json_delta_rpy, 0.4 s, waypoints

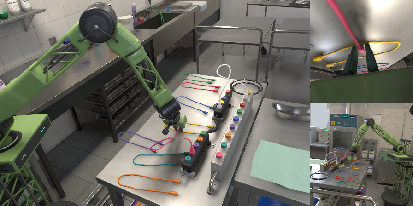R 893 195 8, 17 42 -89, -92 38 0, 21. Base. Camera 916 -822 829, -11 84 -53, 99 6 -12

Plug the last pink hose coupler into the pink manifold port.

{"arm": {"position": {"x": 0.0, "y": 0.3, "z": -1.6}, "rotation": {"roll": 0.0, "pitch": -0.1, "yaw": 0.0}, "grip": 0.00}, "base": {"forward": 0.1, "left": 0.1, "turn_left": 0.0}}
